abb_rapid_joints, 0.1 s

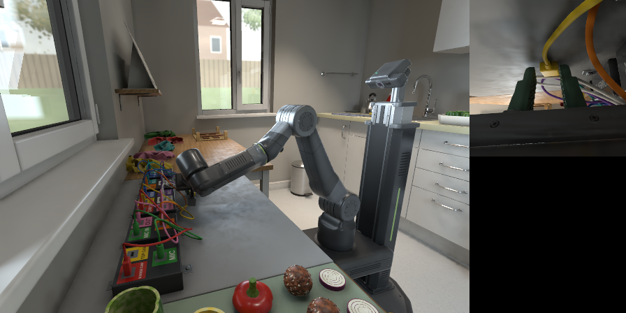R joints -11 42 65 -46 89 -67, 640 -100 768, -6 -74 -67, 100 -8 0, 27. Torso joints 96. Base. Camera 712 714 1103, -27 -93 -25, -96 28 -2
MoveAbsJ [-10.6,42.0,65.2,-45.5,89.0,-67.3], vmax, fine, tool0;
g_MoveTo 27.0;
Set_torso [96.2];
Set_base [0.0,0.0,0.0];

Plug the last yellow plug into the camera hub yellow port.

MoveAbsJ [-10.5,42.1,65.2,-45.5,89.0,-67.3], vmax, fine, tool0;
g_MoveTo 26.9;
